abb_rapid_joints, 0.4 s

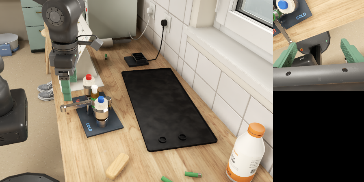R joints 31 14 99 0 67 -14, 340 -245 234, 0 0 -100, -29 -96 0, 90. Torso joints 542. Base. Camera 299 -918 670, 29 78 -56, 95 -32 4
MoveAbsJ [30.9,13.5,99.1,-0.1,67.3,-14.3], vmax, fine, tool0;
g_MoveTo 89.8;
Set_torso [541.6];
Set_base [0.0,0.0,0.0];

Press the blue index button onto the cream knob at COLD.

Stop;
